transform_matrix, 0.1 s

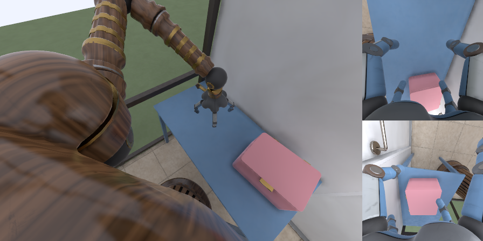R 463 -644 1139, 2 9 -100, -52 85 6, 129, tips 0 -74 179, 146 0 157, 0 74 179, -146 0 157. L 562 142 1080, 25 -5 -97, 82 54 19, 160, tips 0 90 179, 90 0 179, 0 -90 179, -90 0 179. Base. Head 35 58. Camera 92 37 1686, 43 31 -85, 57 -82 0
right matrix: -0.851 -0.525 0.020 0.463 -0.521 0.849 0.087 -0.644 -0.063 0.064 -0.996 1.139; gripper: 0.129; thumb: 0.000 -0.074 0.179; index: 0.146 0.000 0.157; middle: 0.000 0.074 0.179; ring: -0.146 0.000 0.157
left matrix: -0.508 0.823 0.254 0.562 0.843 0.536 -0.050 0.142 -0.178 0.189 -0.966 1.080; gripper: 0.160; thumb: 0.000 0.090 0.179; index: 0.090 0.000 0.179; middle: 0.000 -0.090 0.179; ring: -0.090 0.000 0.179
base: 0.000 0.000 0.000
head: 0.612 1.012

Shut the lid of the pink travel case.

done
